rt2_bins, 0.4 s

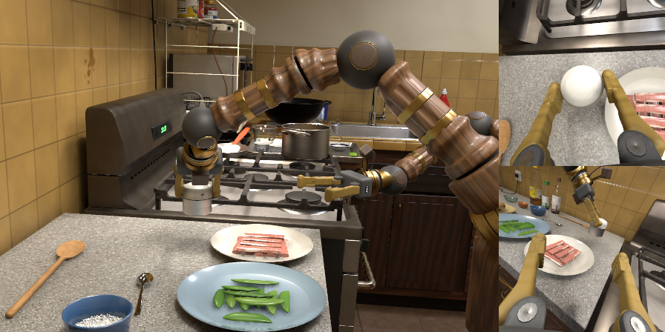R 466 217 112, 26 97 0, 97 -26 0, 100. L 591 443 114, 59 -36 -72, -51 -86 1, 60. Camera -274 1031 399, 75 -63 -22, -64 -77 4

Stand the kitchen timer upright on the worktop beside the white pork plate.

0 128 128 128 128 128 128 0 134 136 93 129 128 154 125
